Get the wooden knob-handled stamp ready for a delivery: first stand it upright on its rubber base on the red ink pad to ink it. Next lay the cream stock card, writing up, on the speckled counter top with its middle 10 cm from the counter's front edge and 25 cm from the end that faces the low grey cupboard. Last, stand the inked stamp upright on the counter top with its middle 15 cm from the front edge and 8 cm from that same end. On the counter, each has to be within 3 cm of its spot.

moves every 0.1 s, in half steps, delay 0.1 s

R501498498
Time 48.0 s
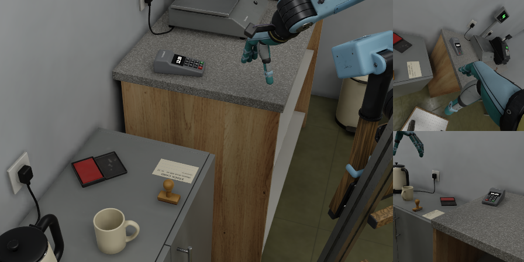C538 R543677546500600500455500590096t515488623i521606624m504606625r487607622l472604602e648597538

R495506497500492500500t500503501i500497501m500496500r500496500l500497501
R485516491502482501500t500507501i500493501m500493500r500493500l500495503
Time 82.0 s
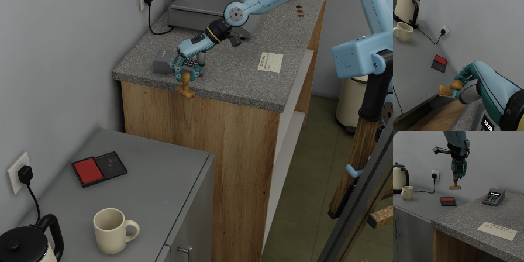C538 R498709589480598494406479472024t515529624i521569625m504567625r488562622l473564609e618627605

R637494599
R636498596e645534550
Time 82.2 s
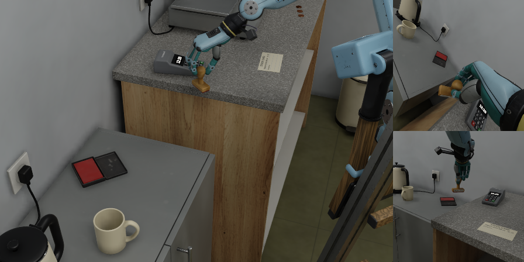C538 R510708597480598494406479472024t515529624i521568625m504567625r488562622l473564609e630627610

R631500593
R618508580
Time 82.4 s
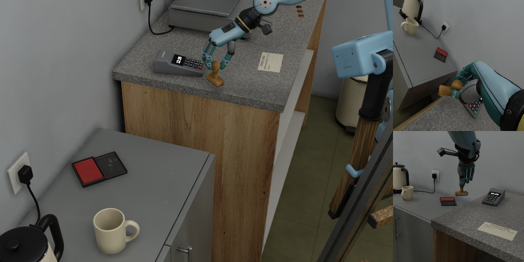C538 R524708607480598494406479472024t515529624i521568625m504567625r488562622l473564609e649631616

R603514569
R587526556t500512497m501496499
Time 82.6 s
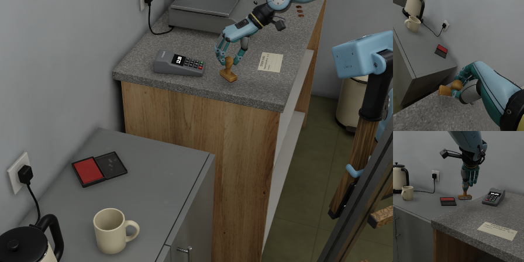C538 R531709612480598494406479472024t515529624i521568625m504567625r488562622l473564609e654633617

R575532546500500500500
R551538532
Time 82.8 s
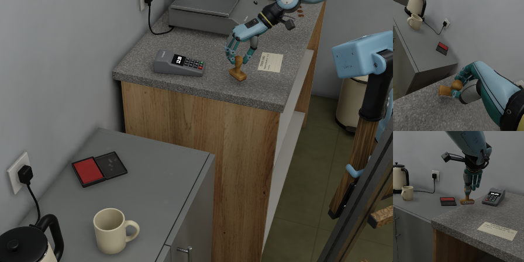C538 R539711617480598494406479472024t515529624i521568625m504567625r488562622l473564609e662636619

R530540516
R513536506
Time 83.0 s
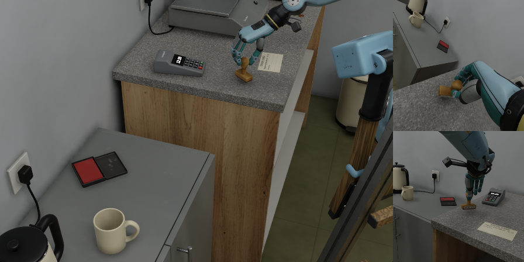C538 R543715620480598494406479472024t514529624i521568625m504568625r488562622l473564609e667639620

R504528500t501509498i499494499m500496499
Rt500503500i500498500m500499500
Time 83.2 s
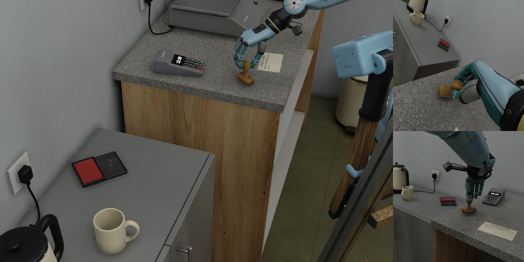C538 R544718620480598494406479472024t514529624i521568625m504568625r488562622l473564609e668641622

Rt500499500i500501500m500501500
R501498498r500501500l500501500
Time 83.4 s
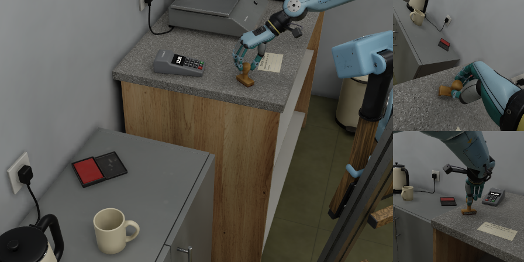C538 R544719620480598494406479472025t514528624i521569625m504568625r488562622l473564609e668642622

Ri500501500m500501500r500502500l500502500
Rt500499500i500501500m500501500
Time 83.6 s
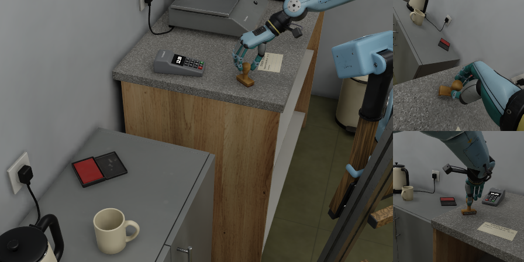C538 R544719620480598494406479472027t514527624i521570625m504569625r488563622l473565609e668641622

Rt500497500i500503500m500503500r500504500l500504500
Rt500491500i500507500m500506500r500508500l500509500
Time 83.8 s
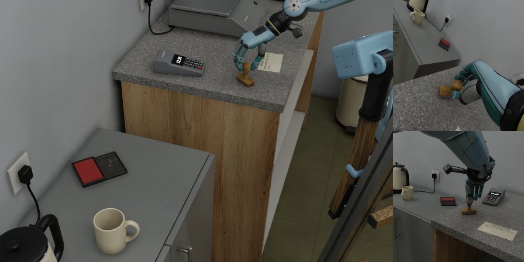C538 R544719620480598494406479472028t514527624i521571625m504569626r488564622l473566609e668642622

R499498497t500491500i500507500m500507500r500510500l500512500
Ri500504500r500510500
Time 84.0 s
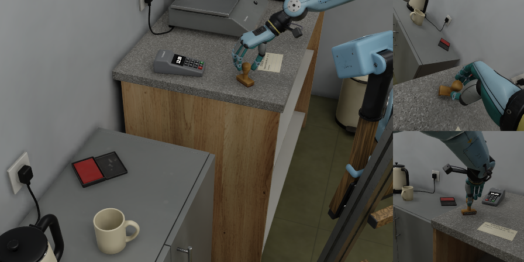C538 R544719620480598494406479472037t514522624i521575625m504573626r488569622l473572609e668642622

Rt501497500m500502500r500506500
R498500496i500499500
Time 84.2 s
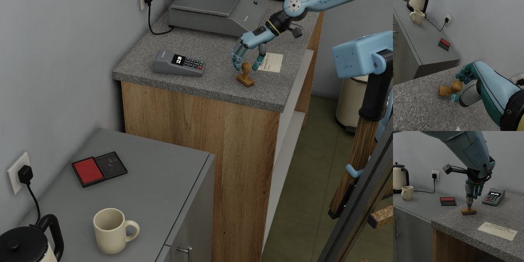C538 R544719620480598494406479472044t514518624i521577625m504576626r488576622l473578609e668641622

hold
hold
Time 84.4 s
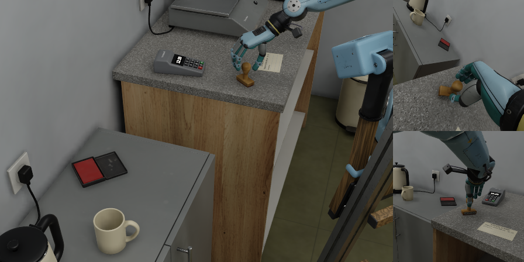C538 R544720620480598494406479472044t515517624i521577625m504577626r488577622l473579609e667641622

hold
R504478498t500498500i500501500m500502500r500502500l500502500
R509456501t500495500i500505500m500505500r500505500l500505500
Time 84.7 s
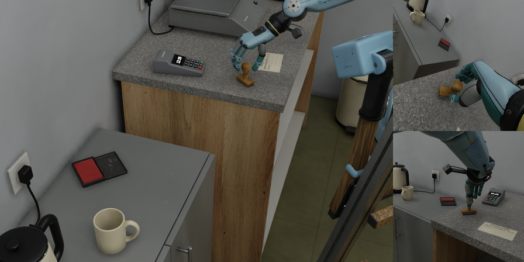C538 R544720620480598494406479472044t515517624i521576625m504577626r488577622l473579609e667641622

R516426501t500492500i500508500m500508500r500508500l501506500
R521406501t500490500i500511500m500510500r500510500l501507500
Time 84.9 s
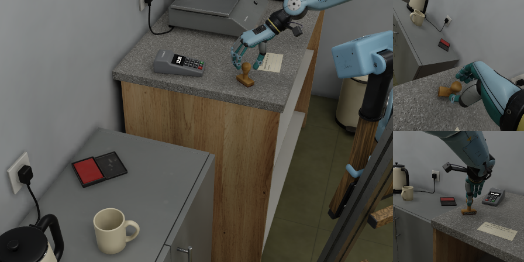C538 R544717620480598494406479472048t515515624i521578625m504579626r488579622l472581609e668640621

R526388495t500491500m500508500r500508500l500506500
R529382492i500505500l500503500
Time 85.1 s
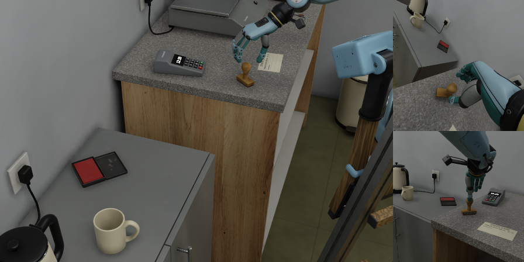C538 R546710621480598494406479472059t515510624i521584625m504584626r488585622l473586609e671638619

R525398490l500501500
R520422491l500502499
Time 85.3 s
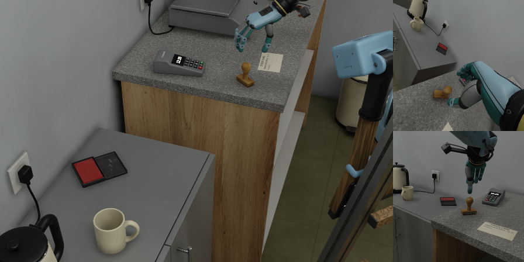C538 R548700620480598494406479472068t515505624i521589625m504589626r488589622l473589609e674634614

R511454493
hold
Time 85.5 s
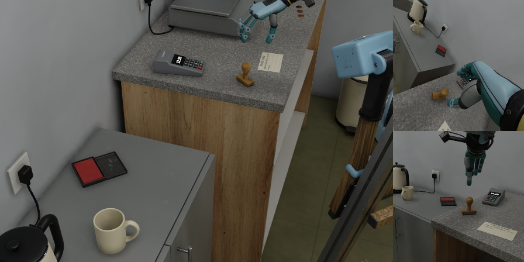C538 R550693620480598494406479472070t515504624i521589625m504589626r488590622l473589609e677632611

R502492497
hold
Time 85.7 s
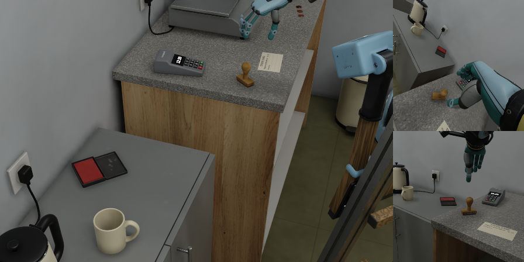C538 R551690619480598494406479472070t515504624i521589625m504589626r488590622l473591608e677631610

hold
hold
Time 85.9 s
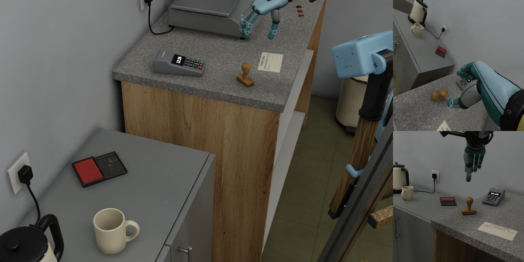C538 R551690619480598494406479472070t515504624i521589625m504589626r488590622l473591608e677631610

hold
hold
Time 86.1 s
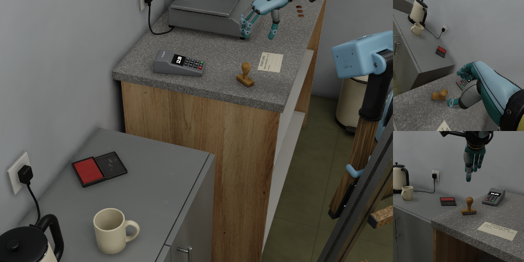C538 R551690619480598494406479472070t515504624i521589625m504589626r488590622l473591608e677631610

hold
hold
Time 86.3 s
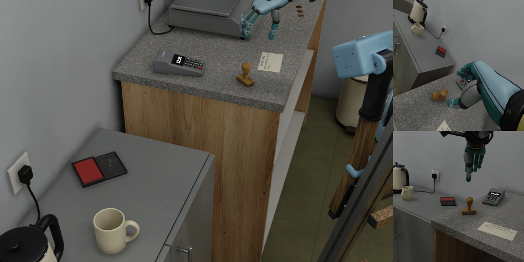C538 R551690619480598494406479472070t515504624i521589625m504589626r488590622l473591608e677631610

hold
hold
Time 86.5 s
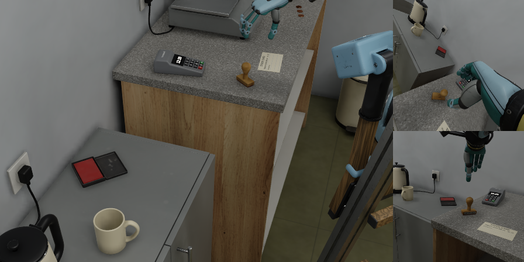C538 R551690619480598494406479472070t515504624i521589625m504589626r488590622l473591608e677631610

done
